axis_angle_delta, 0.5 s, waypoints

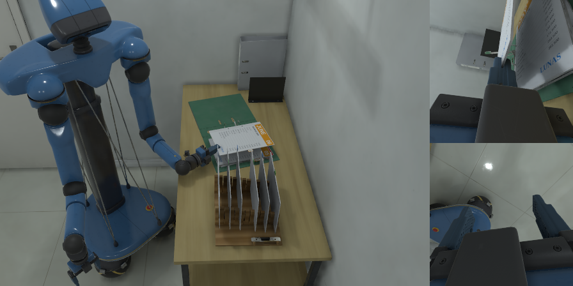R 459 -443 713, 0 0 -100, 0 -100 0, 94. L 443 380 863, 11 99 -1, 4 -1 -100, 2. Base. Camera 1364 -660 2155, -50 55 -67, 74 67 1

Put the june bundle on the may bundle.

right position: 0.0 0.0 0.0
left position: -0.1 0.0 -1.4; rotation: 0.92 -0.40 -0.01 0.3; gripper: 0.0
base: 0.0 0.0 0.0
